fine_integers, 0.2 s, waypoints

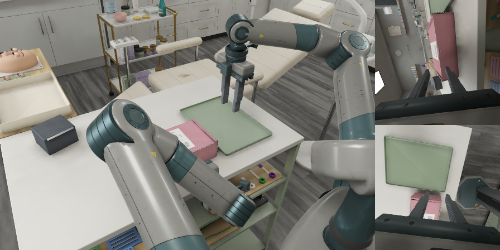R 540 -307 1051, 0 1 -100, -98 21 0, 50. L 515 -53 957, 95 -20 -24, -24 5 -97, 50. Base. Camera 45 390 1597, 57 -56 -60, -70 -71 1
54031,-30707,105104,-19766,24384,103,5000,51500,-5336,95720,-12612,15553,-12133,4970,0,0,0

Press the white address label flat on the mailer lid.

53913,-31270,105350,-19810,24436,38,5000,51502,-5231,95689,-12626,15538,-12131,4970,5,8,-1
